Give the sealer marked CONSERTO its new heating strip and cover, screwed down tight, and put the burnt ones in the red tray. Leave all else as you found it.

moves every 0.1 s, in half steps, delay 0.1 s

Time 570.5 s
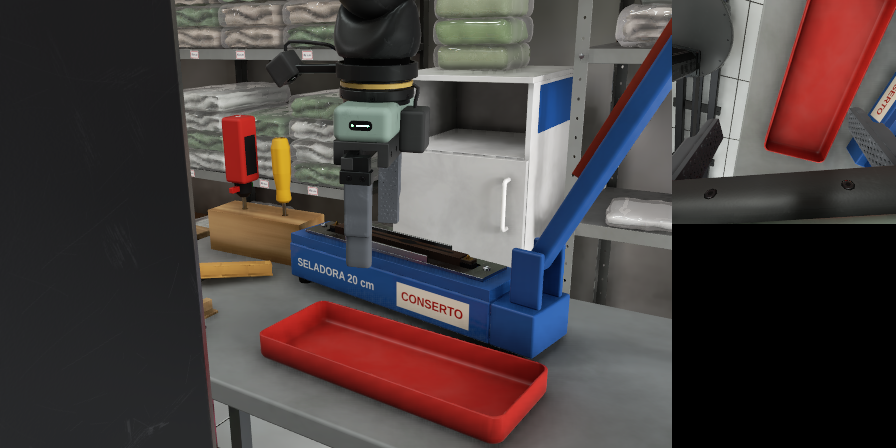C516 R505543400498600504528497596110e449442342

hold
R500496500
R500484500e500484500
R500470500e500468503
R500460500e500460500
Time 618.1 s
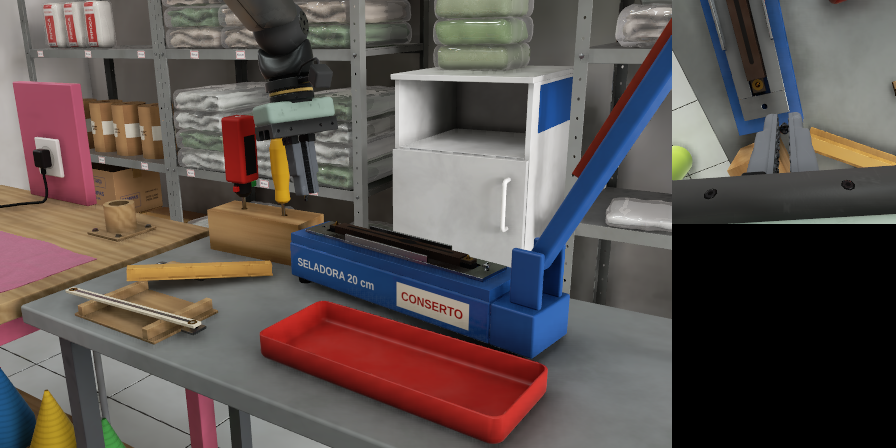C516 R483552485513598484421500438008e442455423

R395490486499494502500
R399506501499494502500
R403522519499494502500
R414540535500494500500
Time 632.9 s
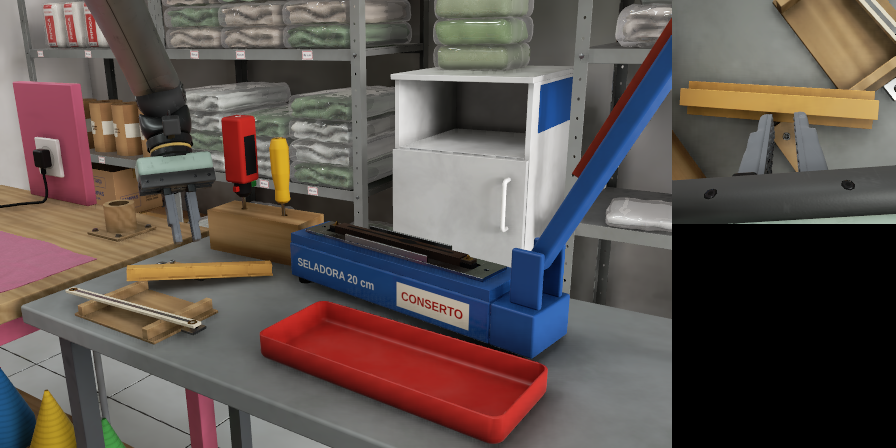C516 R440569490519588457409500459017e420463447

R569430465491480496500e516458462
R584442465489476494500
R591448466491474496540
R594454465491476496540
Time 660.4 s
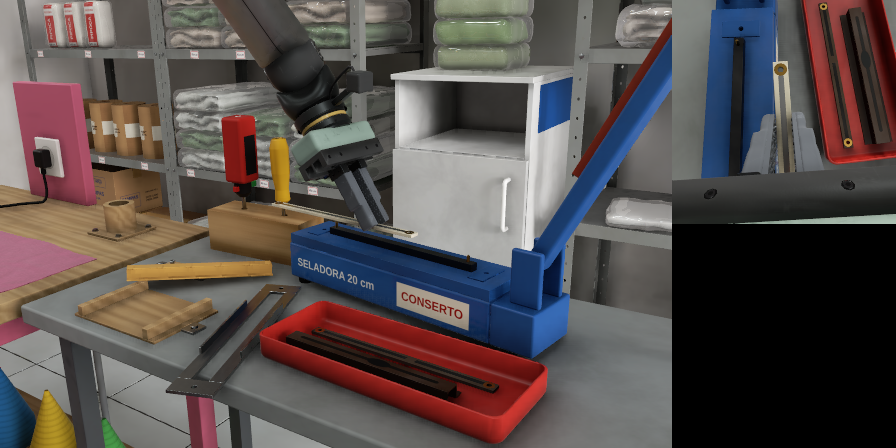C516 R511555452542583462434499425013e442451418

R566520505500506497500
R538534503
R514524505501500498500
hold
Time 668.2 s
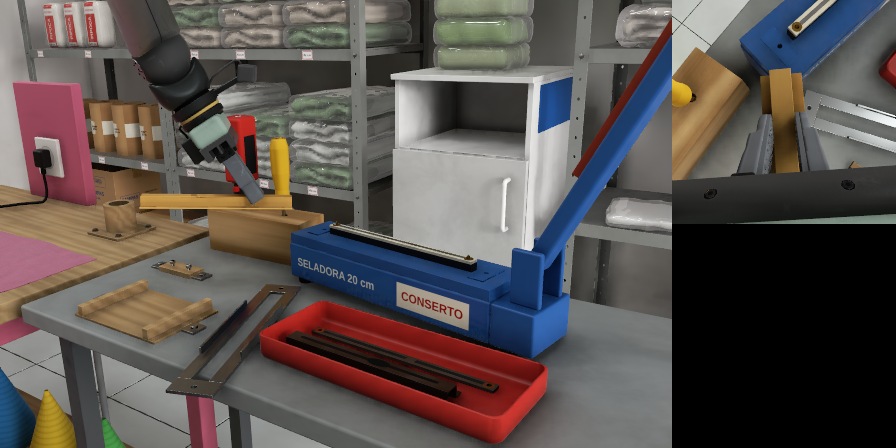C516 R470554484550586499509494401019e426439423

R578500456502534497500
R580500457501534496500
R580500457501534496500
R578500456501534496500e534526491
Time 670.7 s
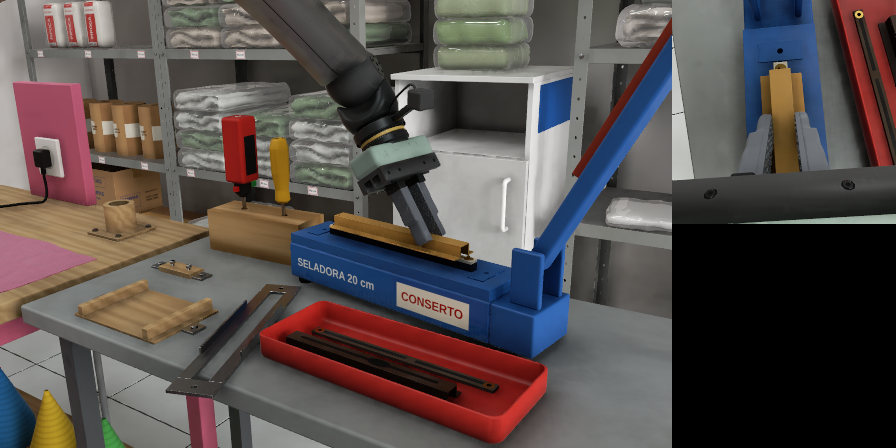C516 R526561453540583462430500428019e449464420

R500512503500502500500
R499514502
R500512500
R501508498
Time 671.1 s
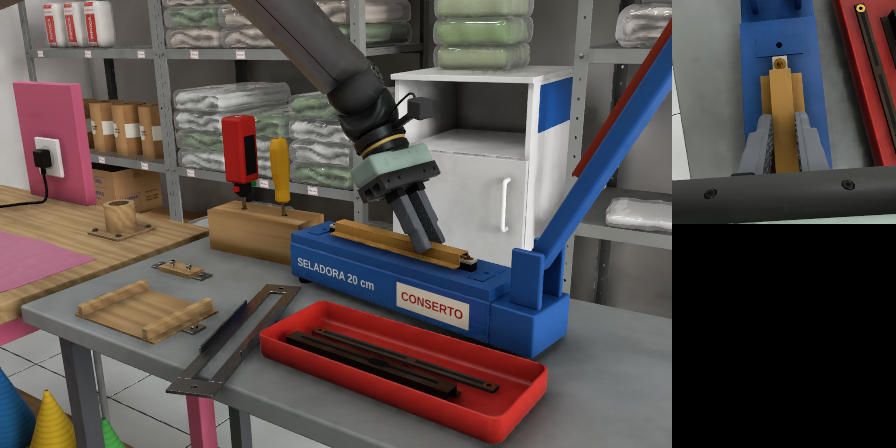C516 R526564454539583461430500429019e450466421

R500504500
hold
hold
hold
R500500500500500500516
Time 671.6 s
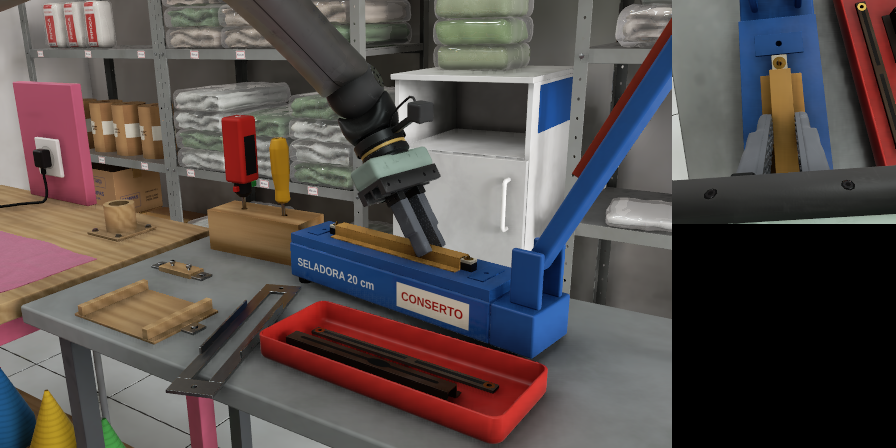C516 R526565454539583461430500429019e450467422

hold
hold
hold
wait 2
R500476500
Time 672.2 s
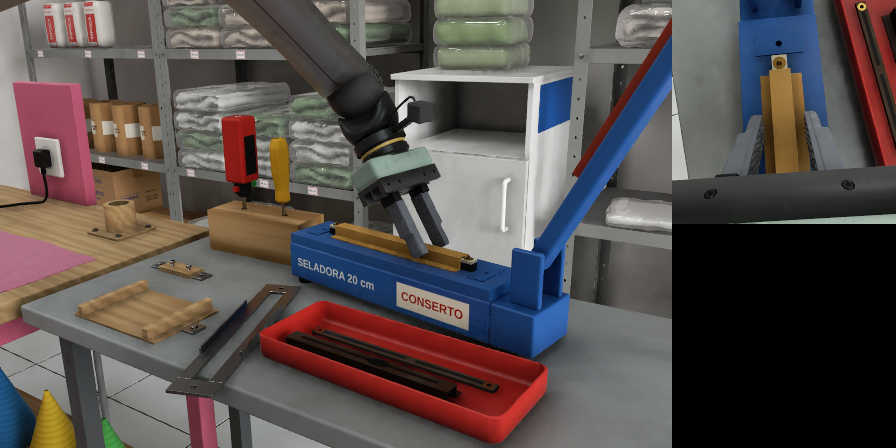C516 R526565454539583461430500429035e450467422

R494452498500504500500e495472486
R473444492500514500500
R454454488497524500500
R441476485496532499500
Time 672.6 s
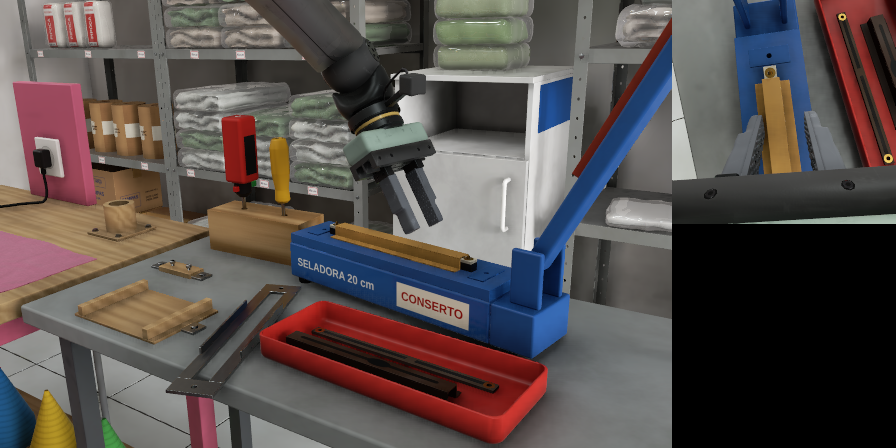C516 R522555452537583458425500434035e448461420

R438502483497534500500
R438516483497534500500
R436518482497534500538
R435520483497534500500
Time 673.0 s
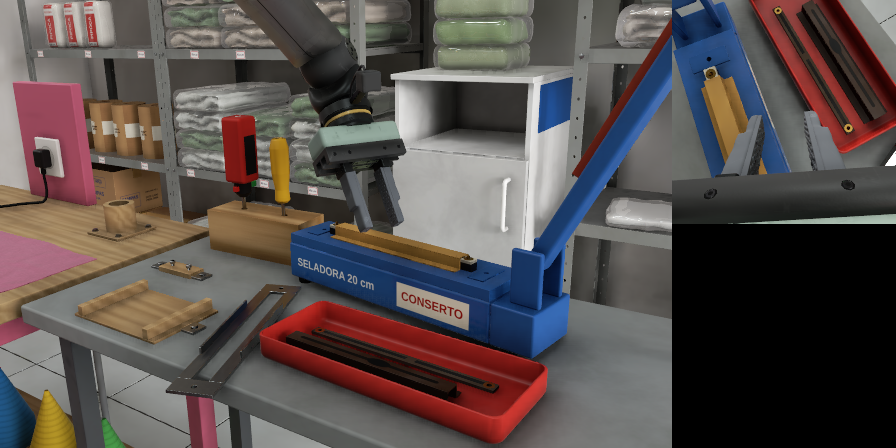C516 R508555449525582448410499456035e444458422

R435522483497534500500
R435522483496536499500
R435520486496534499500
R435520486497534500500
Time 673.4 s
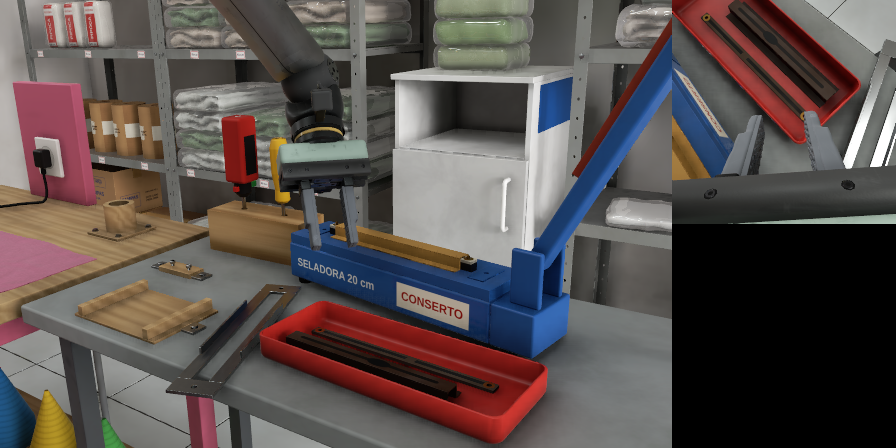C516 R493560445510581442402499481049e442457424

R436520485498534499500
R435520483497534500500
R432522487497534500500e502500497
R432534487497532500500
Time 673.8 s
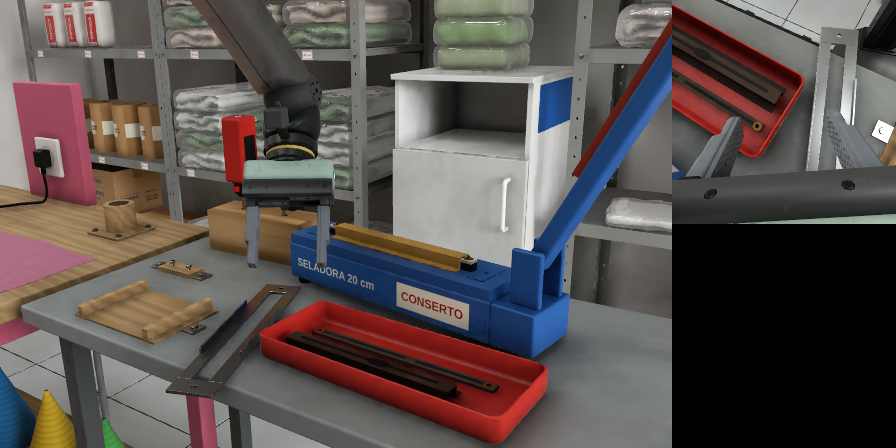C516 R479565442495580440400500508073e441456425

R435546486497528500500
R450550490500518500500
R470542493500508500500
R487524498
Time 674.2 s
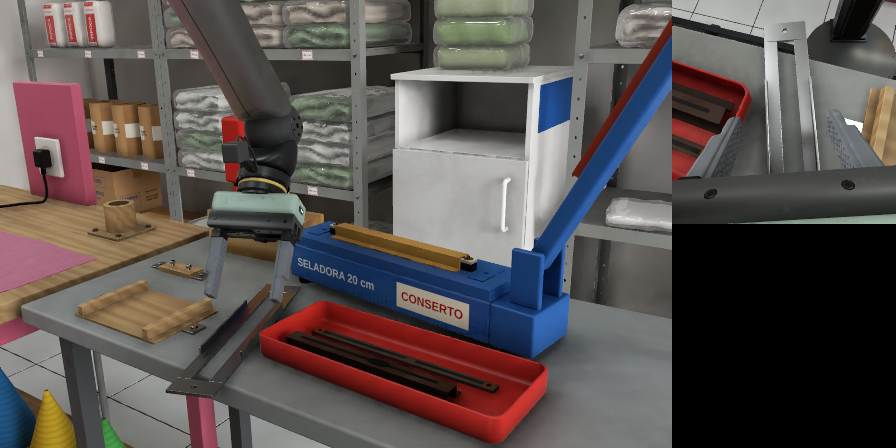C516 R466574439485579440403500525073e442459426

hold
R500500500
hold
R500502500500500500495
R501516498
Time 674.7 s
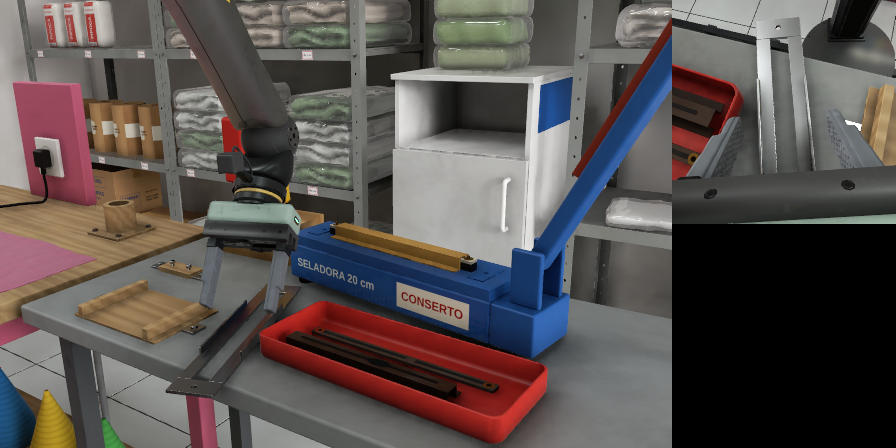C516 R465576439484579440403500525073e442460427

R501530498
R503534500502500501500
R500530500
R500518500
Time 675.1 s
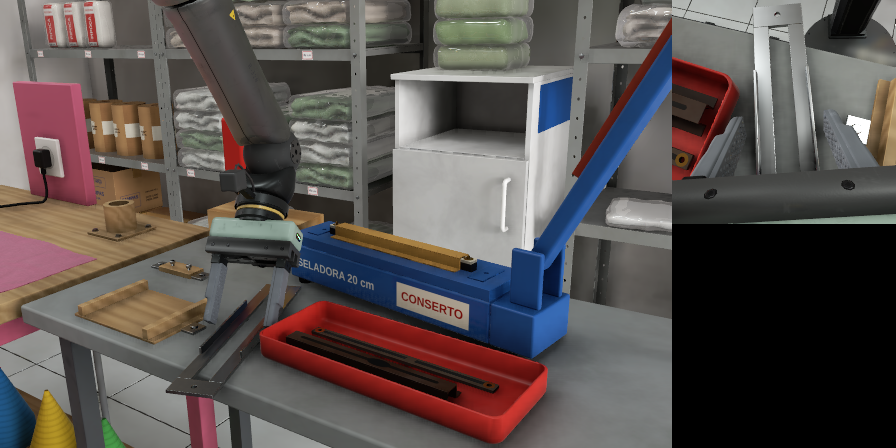C516 R465583439484579441403499525068e444464428

hold
hold
R500500500500500500460
R500500500500500500460
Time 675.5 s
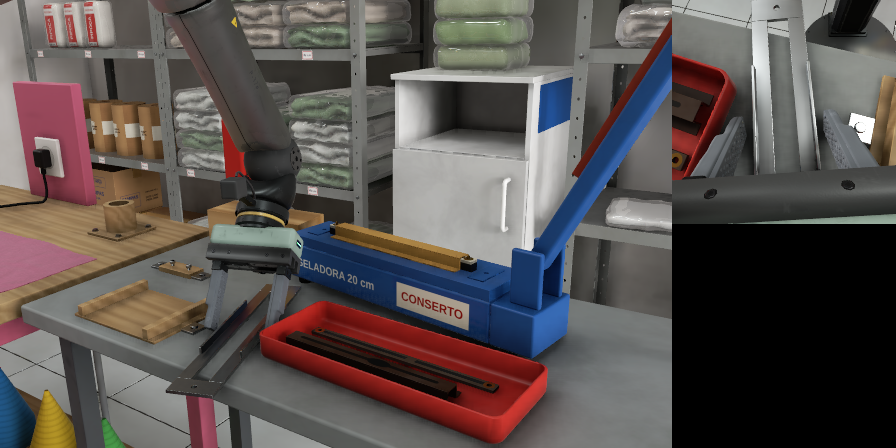C516 R465584439484579441403499525068e444466428

R500500500500500500460
R500500500500500500490
R500500500500500500490
R500500500500500500490
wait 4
R500474500
R500446500
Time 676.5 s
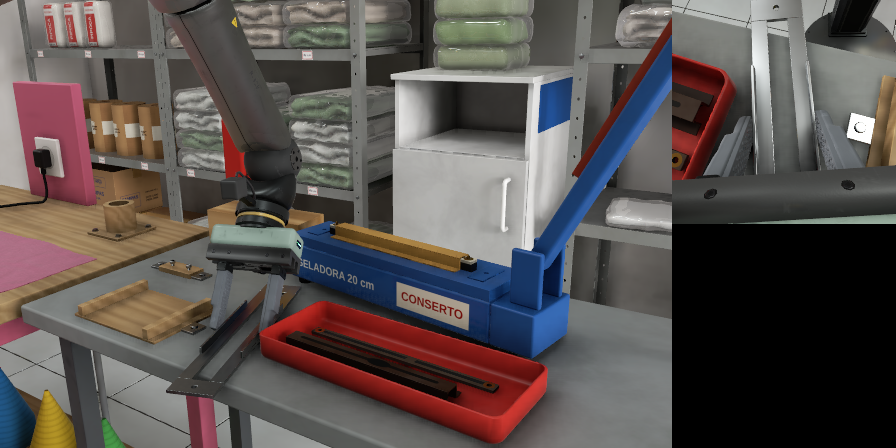C516 R465584439484579441403499525054e444466428

R500422500
R503408500
R512404504500494500500
R526412509500486500500e481458478
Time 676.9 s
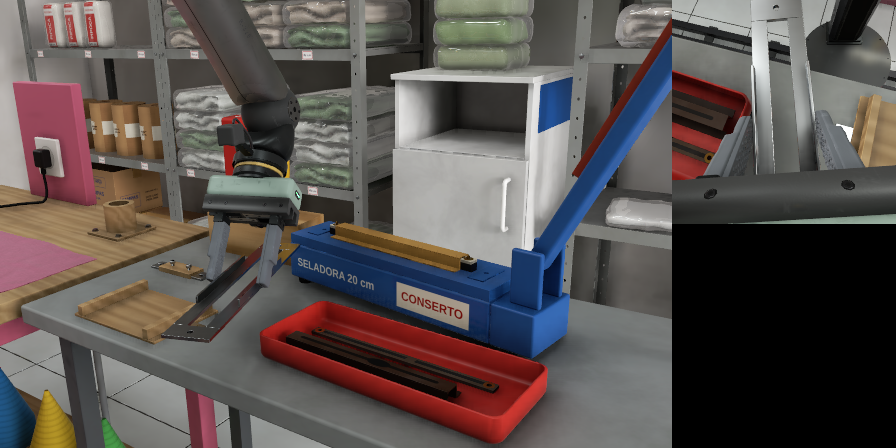C516 R466565439484579441403499525054e440454424

R542442517498476499500e493484490
R556472519498468499500e502504504
R560490523500466500500e504514511
R562498524500466500500
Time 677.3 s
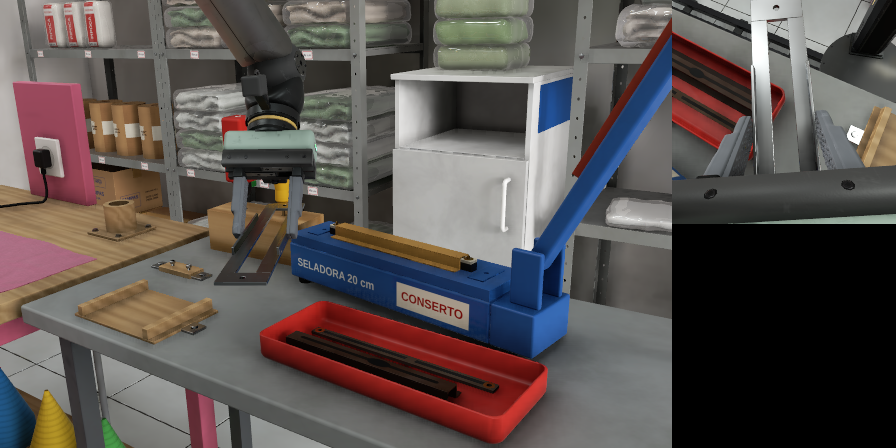C516 R476554443497579439400500505054e438449422

R562500524500466500500
R561500526501464498500
R561500526501464498500
R561498526500466500500
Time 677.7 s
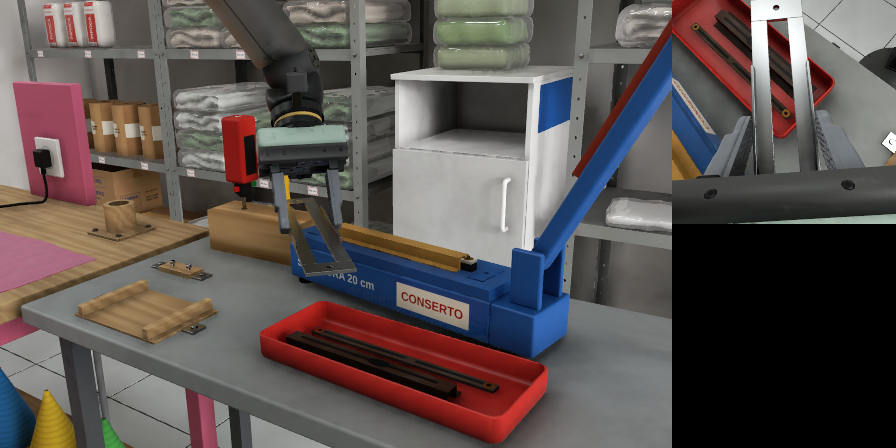C516 R490554448513579440403500478054e439454424

R561500526500466500500
R560500527501464498500
R560500527501464498500
R560500527500466500500
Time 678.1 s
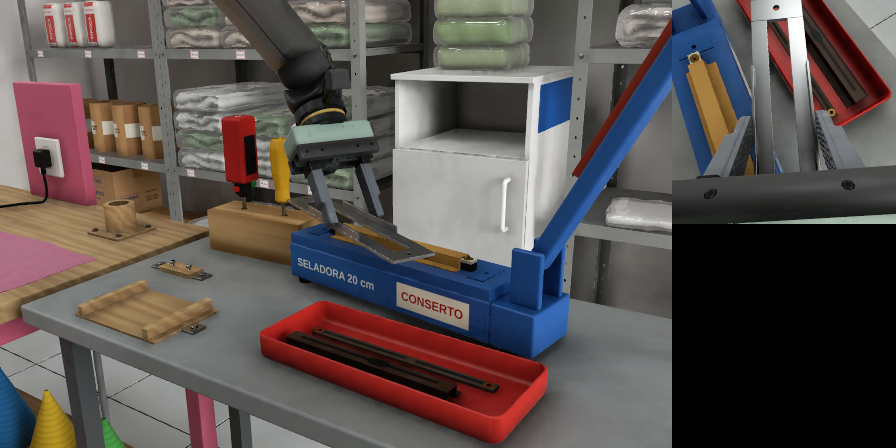C516 R504554454529579446412500452054e441457426

R560502527500466500500
R555504527501468498500
R541518518501476498500
R524530511500486500500
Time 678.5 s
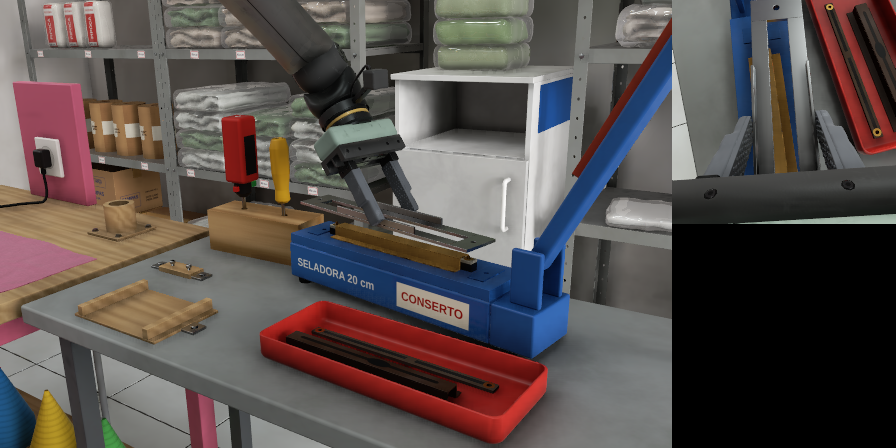C516 R516555460541579455427500432054e443461426

R509524504500494500500
hold
hold
R500500500500500500500
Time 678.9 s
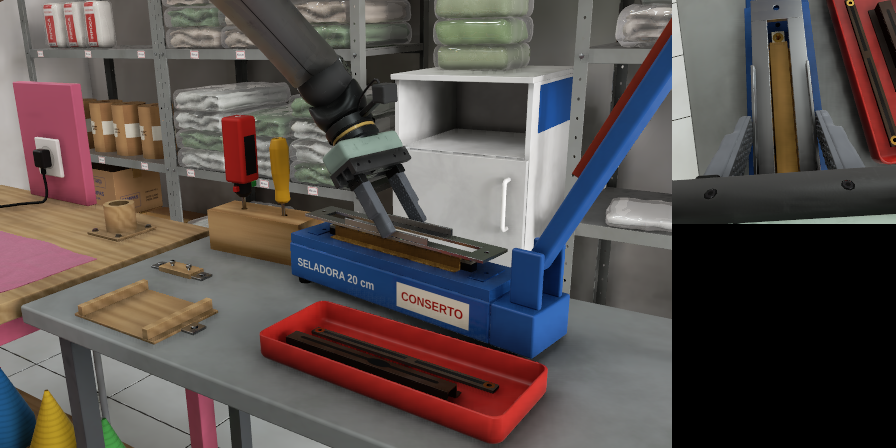C516 R518559461543579457430500429054e445465427

hold
R501506498
R501510498
R500508500
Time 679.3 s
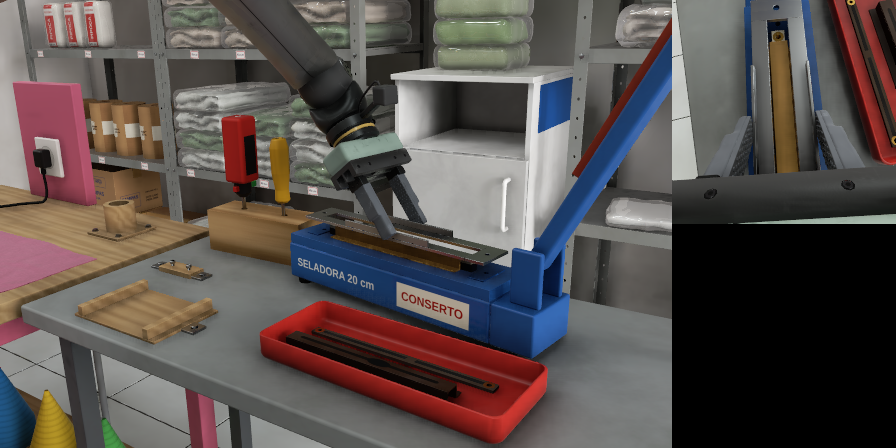C516 R518560461543579457430500429054e445465427

hold
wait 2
R500500500
R500502500
R500506500
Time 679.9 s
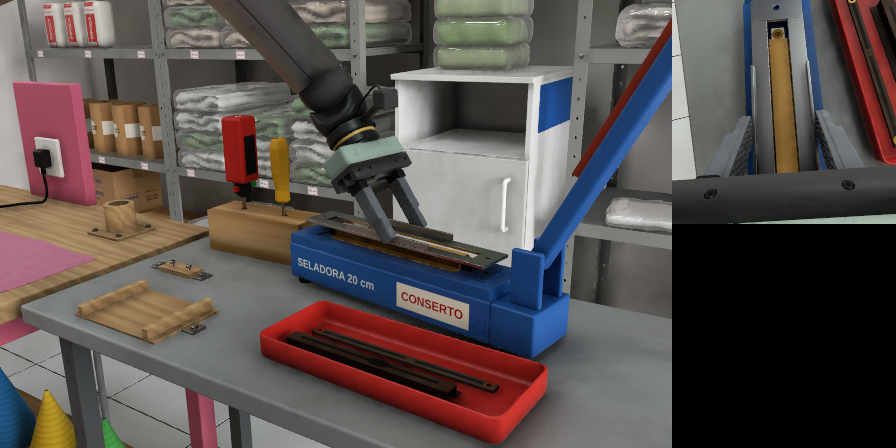C516 R518561461543579457430500429054e445466427

R499508502
R499510502500498500500
R500512500
R500512500
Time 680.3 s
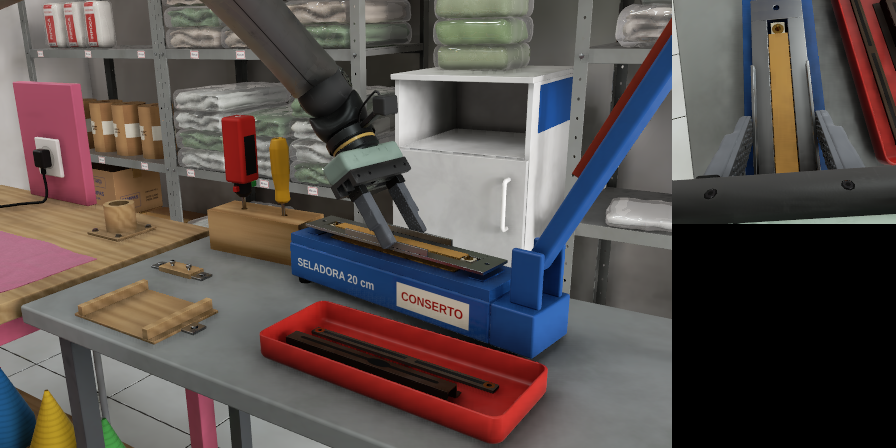C516 R518563461544579457430500428054e445467428

R500508500
R500504500
hold
hold
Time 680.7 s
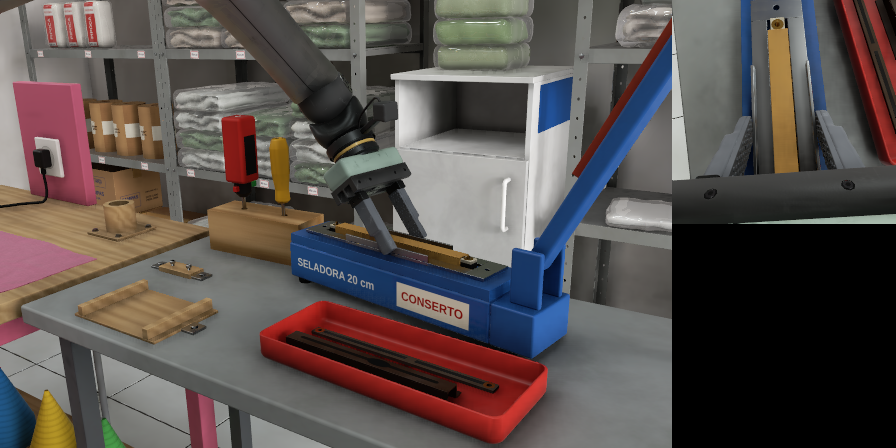C516 R519565461544579457430500428054e445468428

hold
R498500499500500500516
hold
hold
hold
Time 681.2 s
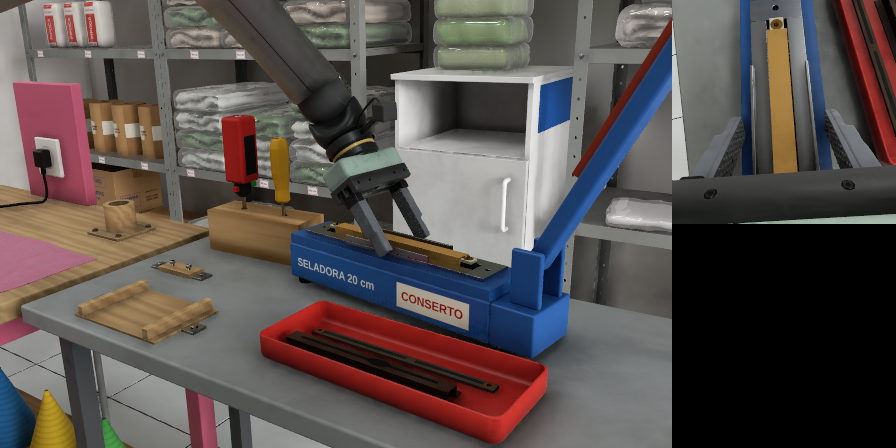C516 R518565461544579457430500428070e445468428

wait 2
R498476503e500486490
R488452506
R461452516502496501500
R427468530500492503500
